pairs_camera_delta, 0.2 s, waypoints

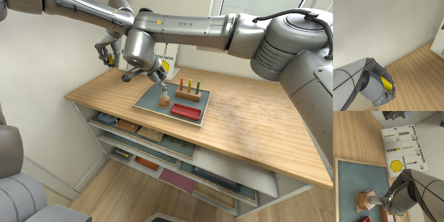R -12 -112 569, 49 57 66, -21 -66 72, 2, tips 16 37 134, 17 62 136, 7 47 80, -11 43 71. L -267 -236 631, 0 74 67, 98 15 -16, 13, tips 16 -35 134, 26 -64 136, 6 -64 135, -11 -47 60. Base. Camera 416, 0 -74 -68

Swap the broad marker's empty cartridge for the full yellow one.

R: position x=+0 y=+0 z=+0 grip=-1 thumb thumb_x=+1 thumb_y=+11 thumb_z=-3 index index_x=+2 index_y=-10 index_z=-3 middle middle_x=+0 middle_y=+0 middle_z=-4 ring ring_x=+0 ring_y=+0 ring_z=-2 | L: grip=-13 thumb thumb_x=-5 thumb_y=-16 thumb_z=-6 index index_x=-2 index_y=+10 index_z=-3 middle middle_x=+0 middle_y=+6 middle_z=-3 ring ring_x=+0 ring_y=+0 ring_z=+0 | base forward=+0 left=+0 turn_left=+0.0
